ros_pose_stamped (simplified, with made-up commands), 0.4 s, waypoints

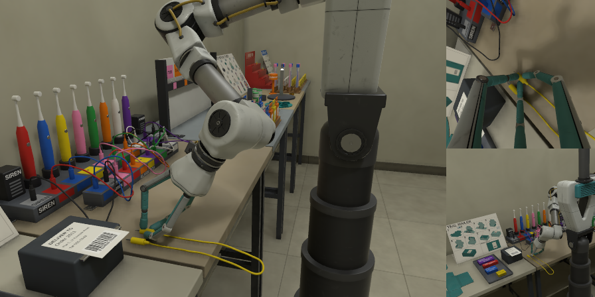R 376 90 14, 62 1 -79, -79 -1 -62, 10, tips 0 -10 199, 11 5 199, -11 5 199. Base. Camera 45 644 391, 28 -91 -31, -96 -29 -1
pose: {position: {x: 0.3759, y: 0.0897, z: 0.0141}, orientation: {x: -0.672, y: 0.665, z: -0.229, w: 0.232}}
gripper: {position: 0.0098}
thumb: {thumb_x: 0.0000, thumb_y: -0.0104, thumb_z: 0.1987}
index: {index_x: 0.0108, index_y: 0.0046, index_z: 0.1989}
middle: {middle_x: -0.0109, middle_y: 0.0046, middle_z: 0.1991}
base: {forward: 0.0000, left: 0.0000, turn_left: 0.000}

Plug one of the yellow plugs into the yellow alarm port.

pose: {position: {x: 0.3817, y: 0.0706, z: 0.0391}, orientation: {x: -0.673, y: 0.665, z: -0.229, w: 0.231}}
gripper: {position: 0.0000}
thumb: {thumb_x: 0.0000, thumb_y: -0.0061, thumb_z: 0.1975}
index: {index_x: 0.0037, index_y: 0.0021, index_z: 0.1967}
middle: {middle_x: -0.0031, middle_y: 0.0018, middle_z: 0.1967}
base: {forward: 0.0000, left: -0.0005, turn_left: 0.000}
